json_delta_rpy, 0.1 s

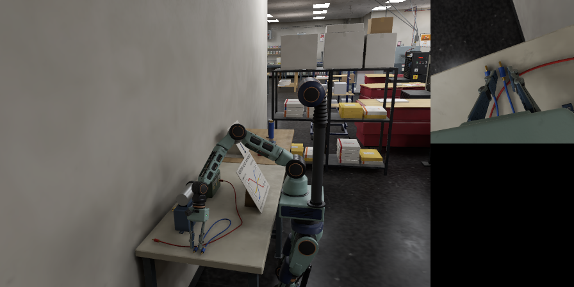R 486 361 892, 1 32 -95, 100 -7 -1, 30. Base. Camera -41 1718 1819, 28 -92 -27, -96 -28 -4

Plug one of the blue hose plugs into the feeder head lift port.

{"arm": {"position": {"x": -0.1, "y": -0.2, "z": -2.3}}}
